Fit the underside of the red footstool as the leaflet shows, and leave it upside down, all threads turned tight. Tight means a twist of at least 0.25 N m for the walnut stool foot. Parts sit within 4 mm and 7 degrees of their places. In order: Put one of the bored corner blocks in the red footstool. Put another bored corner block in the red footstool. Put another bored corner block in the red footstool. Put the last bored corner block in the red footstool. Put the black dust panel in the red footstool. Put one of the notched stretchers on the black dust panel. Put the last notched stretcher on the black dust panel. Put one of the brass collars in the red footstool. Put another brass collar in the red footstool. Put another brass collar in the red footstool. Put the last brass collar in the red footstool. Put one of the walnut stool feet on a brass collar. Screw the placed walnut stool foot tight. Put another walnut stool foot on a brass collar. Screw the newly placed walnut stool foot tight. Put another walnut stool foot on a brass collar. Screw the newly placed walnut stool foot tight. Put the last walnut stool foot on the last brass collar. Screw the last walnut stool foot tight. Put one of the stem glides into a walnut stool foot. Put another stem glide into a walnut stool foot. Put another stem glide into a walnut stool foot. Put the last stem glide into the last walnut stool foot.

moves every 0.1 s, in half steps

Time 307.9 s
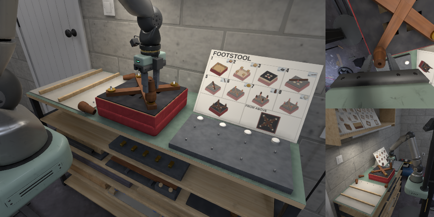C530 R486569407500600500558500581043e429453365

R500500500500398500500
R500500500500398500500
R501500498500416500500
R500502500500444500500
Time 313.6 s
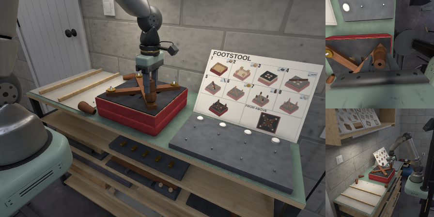C530 R485569407500600500463500407043e421454377

R500500500500398500500
R500500500500398500500
R500500500500398500500
R500500500499396502500
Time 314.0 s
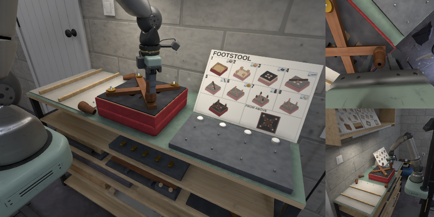C530 R485569407501600500541500409043e424453373

R500500500499396502500
R500500500500398500500
R500500500500398500500
R500500500500398500500
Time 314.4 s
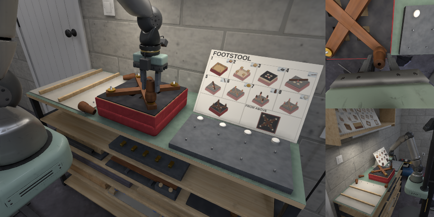C530 R485569407500600500594500466043e426453370

R500500500500398500500
R498500499500396500500
R500500500500396500500
R500500500500398500500
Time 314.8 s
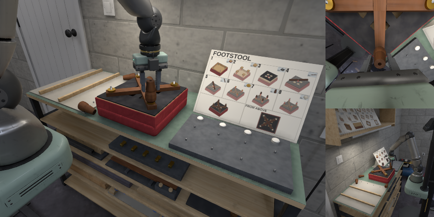C530 R485569407500600500590500544043e428453367

R500500500500398500500
R500500500500398500500
R500500500500398500500
R500500500500398500500
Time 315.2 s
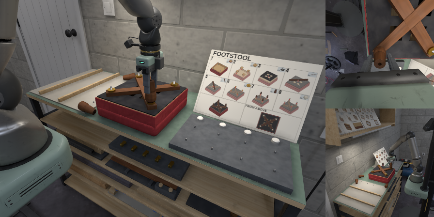C530 R485569407500600500532500595043e430453364

R500500500500416500500e502500496
R500502500500444500500
R500502500500470500500
hold
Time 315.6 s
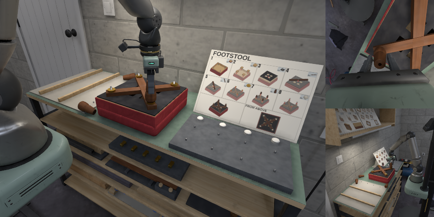C530 R485570407500600500485500599043e431453364

hold
R500500500500502500460
R500500500500500500460
R500500500500500500490
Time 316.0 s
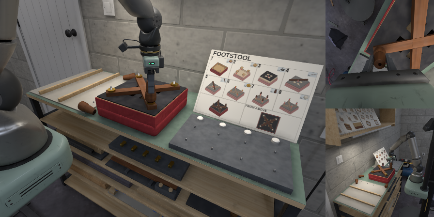C530 R485570407500600500485500599033e431453364

R501500498500500500490
R501500498500502500490
R501500498500522500500
R501500498500548500500
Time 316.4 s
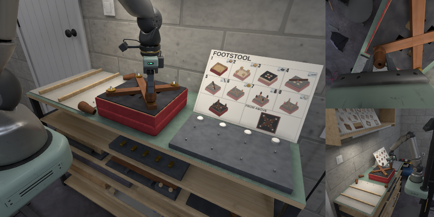C530 R485570407500600500497500600033e431453364

R501500498500574500500
R501500498500594500500
R500498500500602500500
R500498500500604500500
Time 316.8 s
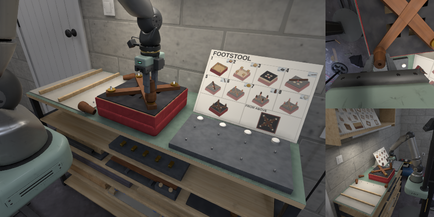C530 R485570407500600500555500583033e429453366

R500498500500604500500
R500498500500604500500
R500498500500602500500
R500498500500602500500
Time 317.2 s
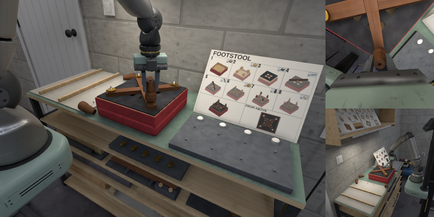C530 R485570407500600500600500508033e428453368

R500498500500602500500
R500498500500604500500
R502498501500604500500
R502498501500602500500
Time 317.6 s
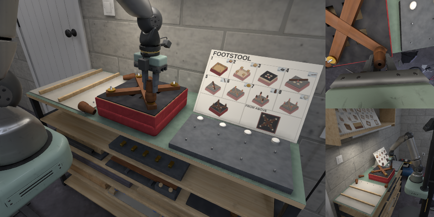C530 R485570407500600500575500434033e426453371

R503498499500602500500
R503498499500604500500
R503498499498604499500e484504519
R503498499498602499500
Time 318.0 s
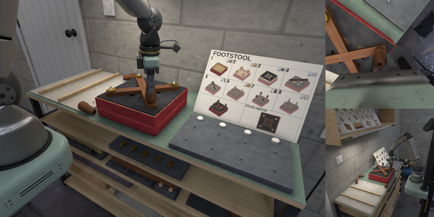C530 R485570407500600500515500401033e423454374

R503498499498602499500
R503498499498604499500
R503498499498604499500
R503498499498602499500
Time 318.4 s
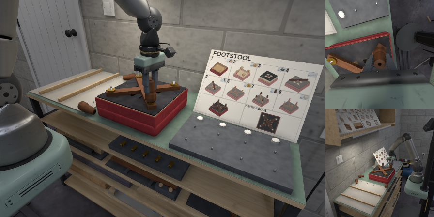C530 R485570407500600500432500427033e420455378

R501498498498602499500
R501498498498604499500
R501498498498604499500e480510533
R501498498500602500500
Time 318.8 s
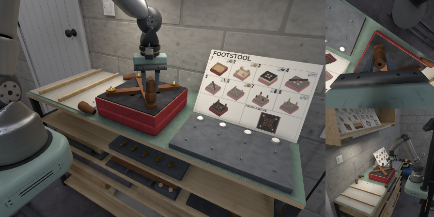C530 R485570407500600500401500488033e417456384

R501498498500588500500
R501498498500568500500
R501498498500542500500
hold
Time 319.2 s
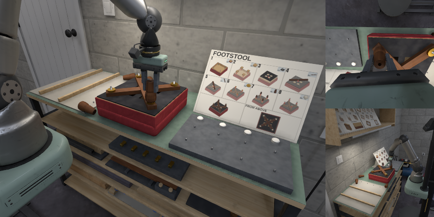C530 R485570407500600500409500540033e414458388

hold
R501498498500500500510
hold
hold
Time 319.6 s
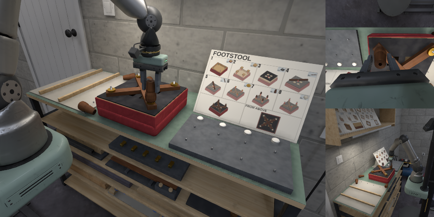C530 R486570407500600500409500541043e414458388

R500500500497474501500
R500500500497436501500
R500500500500412500500
R498500499502402501500
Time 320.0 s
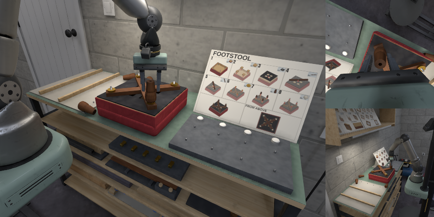C530 R485570407500600500400500490043e416457385

R498500499500398500500
R500500500500398500500
R500500500500398500500
R502498501500398500500
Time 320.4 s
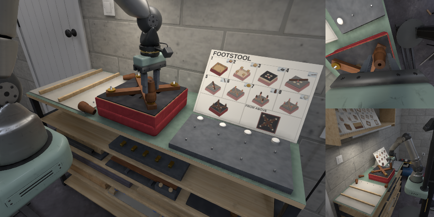C530 R485570407500600500437500422043e420455379

R500500500500398500500
R500500500500398500500
R500500500499396502500
R500500500499396502500
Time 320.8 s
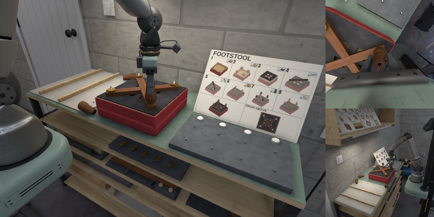C530 R486570407500600500512500401043e423454375

R500500500500398500500
R500500500500398500500
R500500500500396500500
R500500500500398500500
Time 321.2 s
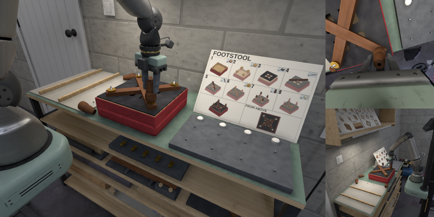C530 R486570407500600500580500440043e425453371

R498500499500398500500
R500500500500398500500
R500500500500398500500
R500500500500396500500
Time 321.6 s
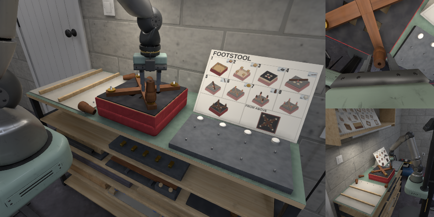C530 R485570407500600500599500515043e428453368

R500500500500396500500
R500500500500398500500
R500498500500398500500
R500498500500398500500e503500495
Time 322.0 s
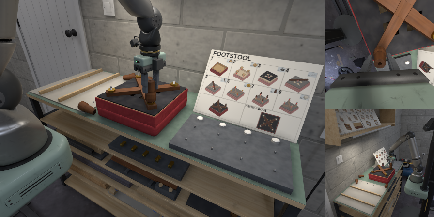C530 R485569407500600500558500581043e429453366

R500500500500398500500
R499500502500398500500
R500502500500416500500
R500502500500444500500
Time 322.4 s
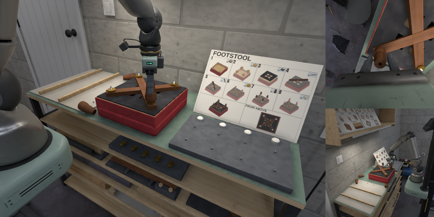C530 R485570407500600500494500600043e431453364

R500502500500470500500
hold
hold
R500500500500500500460
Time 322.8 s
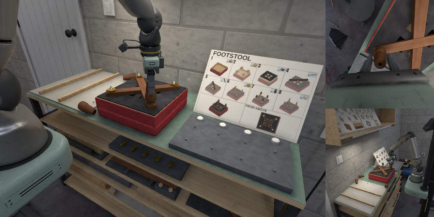C530 R485570407500600500485500599043e431453364

R500500500500500500460
R500500500500500500465
hold
R501500498500502500500
R501500498500522500500
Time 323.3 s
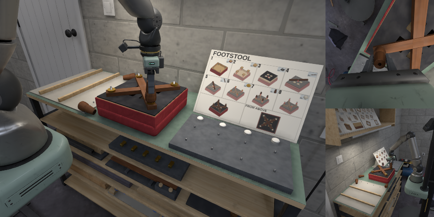C530 R485570407500600500488500599033e431453364

R501500498500550500500
R501500498500574500500
R500500500500592500500
R500500500500602500500
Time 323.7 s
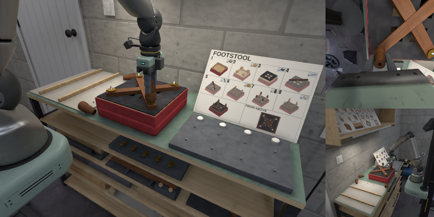C530 R485570407500600500538500593033e430453365

R500500500500604500500
R500500500500604500500
R500500500500604500500
R500500500500602500500
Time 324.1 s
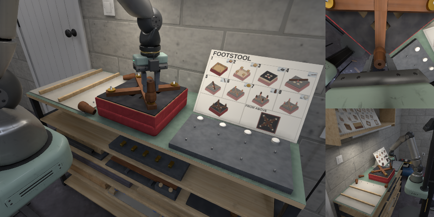C530 R485570407500600500596500528033e428453368

R500500500500602500500
R500500500500602500500
R500500500500604500500
R502498501500604500500
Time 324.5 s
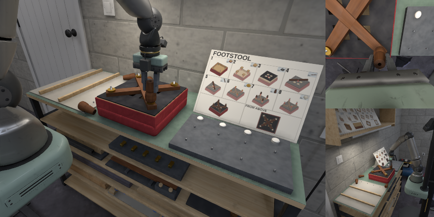C530 R485570407500600500591500459033e426453370

R502498501500602500500
R503498499500602500500
R503498499500604500500
R503498499500604500500e484504521
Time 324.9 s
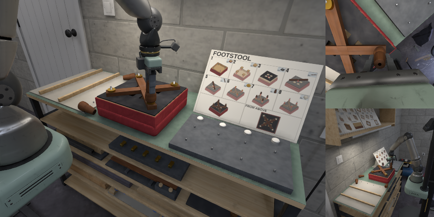C530 R485570407500600500525500403033e424454373

R503498499498602499500
R503498499498602499500
R503498499498604499500
R503498499498604499500
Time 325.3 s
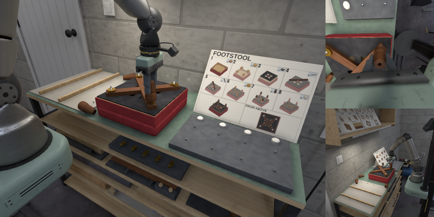C530 R485570407500600500448500415033e421455378

R503498499498604499500
R501498498498602499500
R501498498498602499500
R501498498500604500500
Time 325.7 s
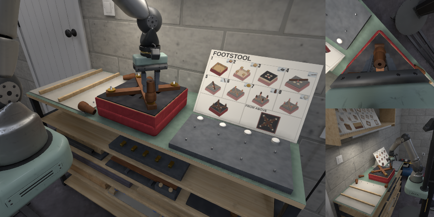C530 R485570407500600500403500476033e418456382

R501498498500606500500
R500498500500592500500
R502500501500574500500
R503500499500548500500
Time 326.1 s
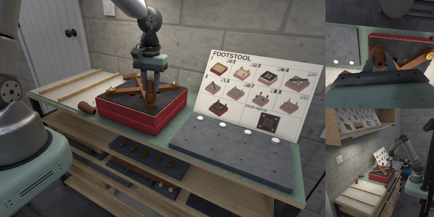C530 R485570407500600500406500533033e415458388

hold
R502500501
hold
R502500501498504499512
hold
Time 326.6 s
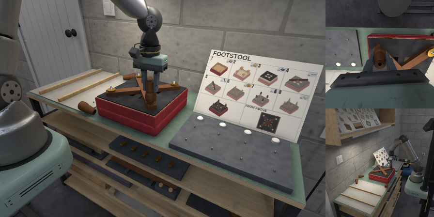C530 R485570407500600500408500540032e414459389

R502500501501502498500
hold
hold
hold
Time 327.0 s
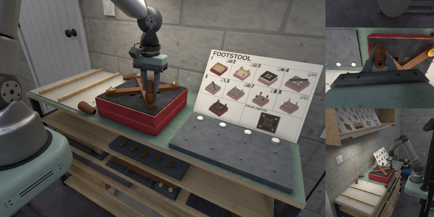C530 R485570407500600500408500540045e414458388

hold
R498476499
R500440500
R499414506
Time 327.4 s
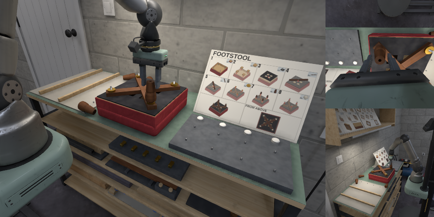C530 R485563407500600500409500540044e412456385

R500404515502498501500
R499428546505490498500
R499468579511482496500
R497508602513480495500
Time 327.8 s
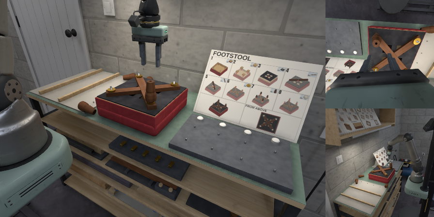C530 R485548417502600505406500534044e409454380

R497534602515480496500
R496548599515480496500
R498552600515480496500
R496550599514480498500
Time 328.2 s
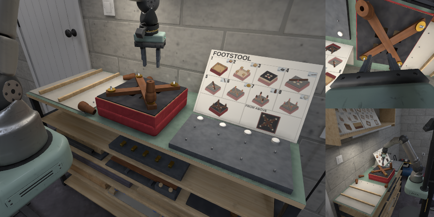C530 R485557440503599516402500519044e412460391

R496550599516480499500
R496550599516480499500
R496548599516480499500
R495548601516480499500
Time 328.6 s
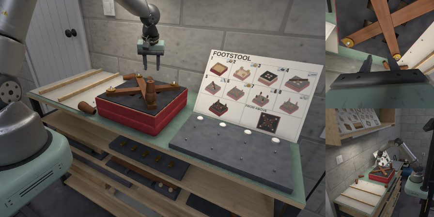C530 R484568462501596527400500503044e418468402

R496550599518480499500e528548548
R494550599517480501500
R493550600517480501500
R496548599517480501500
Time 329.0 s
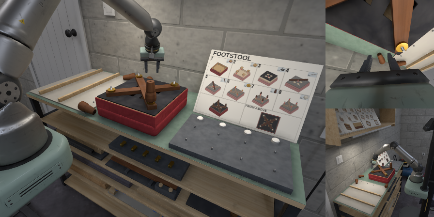C530 R483579484495593538401500488044e425480412

R496548599516480503500
R494548599516480503500
R493548596516480503500
R494540579513484501500
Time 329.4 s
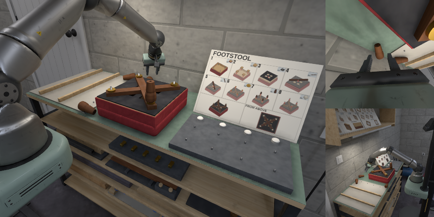C530 R481589506486588546404500472044e434496421

R498528556510490502500
R498514532506494501500
hold
R499502502
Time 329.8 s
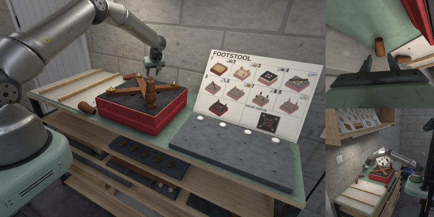C530 R481593514483586549405500467044e437504424

R500502500502500501500
hold
hold
R501518503
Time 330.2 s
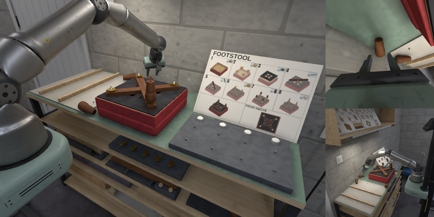C530 R481594514483585550405500467044e437504424

R498544508
R496556509
R496550509500498500500
R497540507
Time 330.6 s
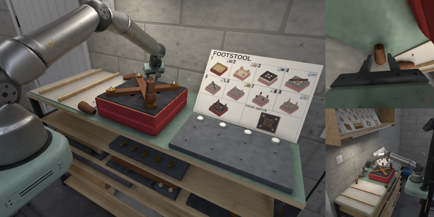C530 R480604516483585549406500467044e439512426

R497532507
R498518504
hold
hold
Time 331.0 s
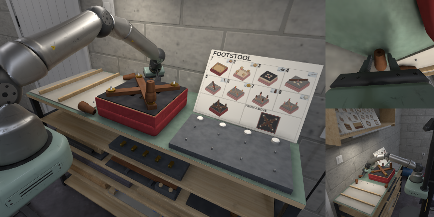C530 R480608517483585549406500467044e440515427

hold
R500500500500500500460
R500500500500500500460
R500500500500500500490
R500498500500500500490
R500498500500500500490
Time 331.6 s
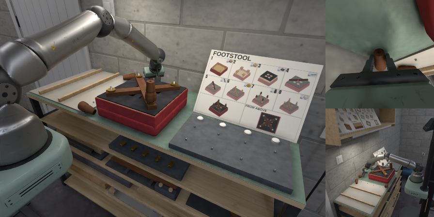C530 R480608517483585549406500467033e440515427

R500474500
R500440496498500499500
R498418475493496497500
R498416453486492496500
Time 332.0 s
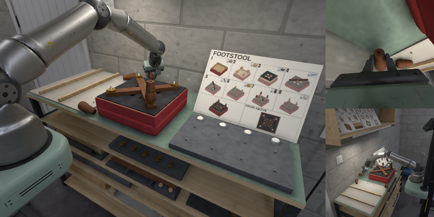C530 R480597515483587547406500465033e437507425

R497424430481488493500e465430480
R496436412476484491500
R496444403473484487500
R498446400473484487500
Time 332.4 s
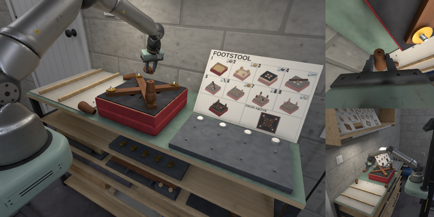C530 R479582497486594531410501456033e429491419

R497446402473482487500
R502444402472482485500
R507440404473482483500
R512436407472482480500
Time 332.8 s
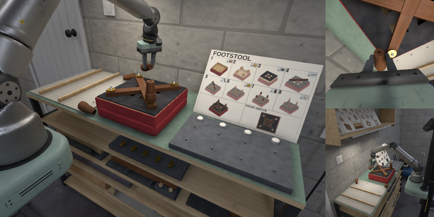C530 R479571478492599513416501445033e420478412

R524430414469480477500
R537422425467476476500
R550418439468476474500
R560416451470476470500
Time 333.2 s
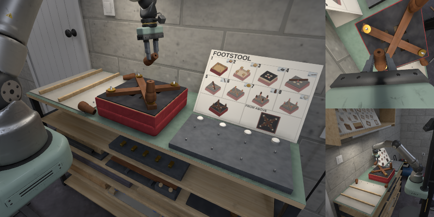C530 R487552458512598488428500431033e414472407

R570418462468474465500
R577424472468472461500
R574448479468472459500e471516520
R565480484470470455500
